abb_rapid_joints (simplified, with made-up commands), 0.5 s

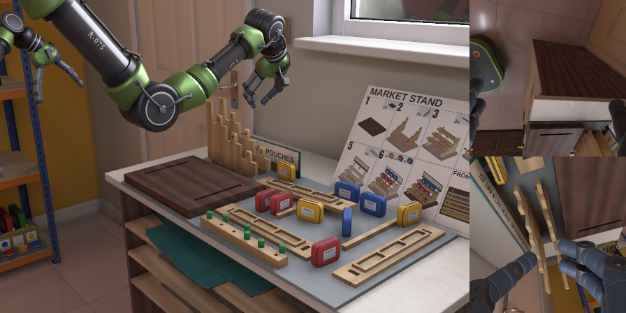R joints 24 30 89 17 -80 -158, 679 -373 1102, 17 46 -87, -85 51 10, 21, tips 0 -20 145, 12 19 147, -12 19 147. L joints 20 18 105 37 -85 157, 609 296 1090, 10 -27 -96, 95 -27 18, 126, tips 0 75 145, 12 -74 147, -12 -74 147. Torso joints 736. Base. Camera -546 -983 1419, 82 46 -33, 48 -88 -3
T_ROB_R: MoveAbsJ [23.5,30.2,89.4,17.4,-79.8,-157.8], v10, fine, tool0;
T_ROB_R: g_MoveTo 21.3;
T_ROB_R: Set_thumb [0.0,-19.9,145.1];
T_ROB_R: Set_index [11.5,18.6,146.6];
T_ROB_R: Set_middle [-11.5,18.6,146.6];
T_ROB_L: MoveAbsJ [20.3,18.4,105.1,37.3,-85.0,157.5], v10, fine, tool0;
T_ROB_L: g_MoveTo 126.1;
T_ROB_L: Set_thumb [0.0,75.2,145.4];
T_ROB_L: Set_index [11.5,-74.1,146.5];
T_ROB_L: Set_middle [-11.5,-74.1,146.5];
Set_torso [735.6];
Set_base [0.0,0.0,0.0];

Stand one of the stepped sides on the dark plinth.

T_ROB_R: MoveAbsJ [13.7,25.4,83.1,22.5,-62.0,-160.2], v300, fine, tool0;
T_ROB_R: Set_index [11.5,18.9,146.7];
T_ROB_R: Set_middle [-11.5,18.9,146.7];
T_ROB_L: MoveAbsJ [20.5,18.4,105.4,37.4,-84.9,158.2], v10, fine, tool0;
